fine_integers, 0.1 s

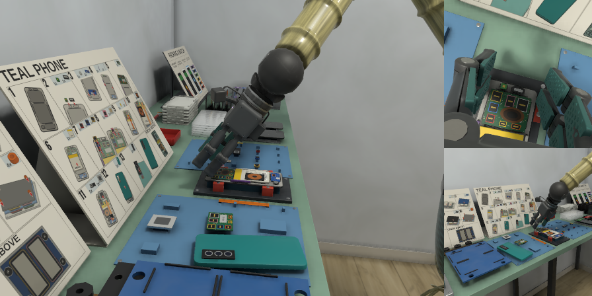R 654 231 59, 54 20 -82, 36 -93 0, 62. Camera 309 859 338, 42 -84 -34, -89 -46 4
65425,23072,5917,-28487,-5275,-9040,6208

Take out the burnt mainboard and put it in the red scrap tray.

65302,23094,5399,-28492,-5278,-9041,6209
